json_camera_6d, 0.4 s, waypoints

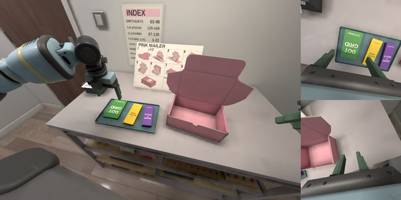R 410 67 295, 10 37 92, 92 31 -23, 33. L -196 -23 478, 1 65 76, 98 15 -14, 96. Base. Camera 427, 0 -74 -67
{"right": {"position": [0.410, 0.067, 0.295], "rotation": [0.373, -0.875, 0.307, 0.922, 0.314, -0.226], "gripper": 0.033}, "left": {"position": [-0.196, -0.023, 0.478], "rotation": [0.211, -0.744, 0.634, 0.978, 0.153, -0.145], "gripper": 0.096}, "base": [0.000, 0.000, 0.000]}

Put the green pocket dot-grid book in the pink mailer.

{"right": {"position": [0.410, 0.067, 0.295], "rotation": [0.373, -0.875, 0.307, 0.922, 0.314, -0.226], "gripper": 0.033}, "left": {"position": [-0.193, 0.045, 0.557], "rotation": [0.210, -0.739, 0.640, 0.978, 0.152, -0.146], "gripper": 0.096}, "base": [0.000, 0.000, 0.000]}
